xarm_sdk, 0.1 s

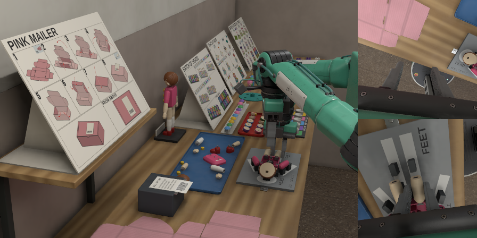R 373 -79 48, 0 -1 -100, -97 23 0, 24. L 436 295 256, -1 0 -100, 1 -100 0, 54. Base. Camera 538 1589 773, 11 -93 -34, -99 -12 1
right.set_servo_cartesian([373.3, -78.6, 48.1, -180.0, -0.3, -103.1])
right.set_gripper_position(184)
left.set_servo_cartesian([435.9, 294.9, 256.1, 179.9, 0.3, 0.6])
left.set_gripper_position(414)
base.move(0.0, 0.0, 0.0)

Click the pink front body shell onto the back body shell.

right.set_servo_cartesian([374.8, -78.3, 47.8, -180.0, -0.3, -100.8])
left.set_servo_cartesian([436.0, 294.8, 256.1, 179.9, 0.3, 0.6])
